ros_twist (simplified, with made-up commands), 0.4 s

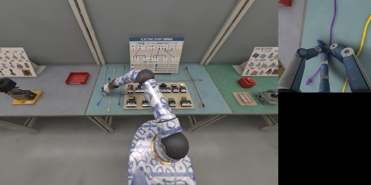R 557 499 17, 24 64 -73, -24 -69 -68, 0, tips 0 -8 147, 7 3 144, -7 3 144. Base. Head 0 55. Camera 12 151 770, 57 0 -82, 0 -100 0

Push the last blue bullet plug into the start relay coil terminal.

twist: {linear: {x: 0.000, y: 0.001, z: 0.064}, angular: {x: 0.00, y: 0.00, z: 0.00}}
gripper: {position: 0.000}
thumb: {thumb_x: 0.000, thumb_y: 0.000, thumb_z: 0.000}
index: {index_x: 0.000, index_y: 0.000, index_z: 0.000}
middle: {middle_x: 0.000, middle_y: 0.000, middle_z: 0.000}
cmd_vel: {linear: {x: 0.000, y: 0.000}, angular: {z: 0.000}}
head: {pan: 0.00, tilt: 0.00}
